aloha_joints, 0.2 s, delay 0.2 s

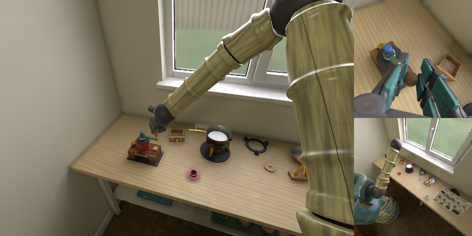R joints 131 15 31 113 53 27 107, 799 -22 242, 60 19 -78, 27 -96 -3, 23. Torso joints 768. Base. Camera 136 -16 782, 79 -15 -59, -18 -98 0
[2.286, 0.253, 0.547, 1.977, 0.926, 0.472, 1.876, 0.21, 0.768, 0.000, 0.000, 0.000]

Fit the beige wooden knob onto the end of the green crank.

[2.269, 0.253, 0.546, 1.974, 0.895, 0.479, 1.899, 0.14, 0.768, 0.000, 0.000, 0.000]
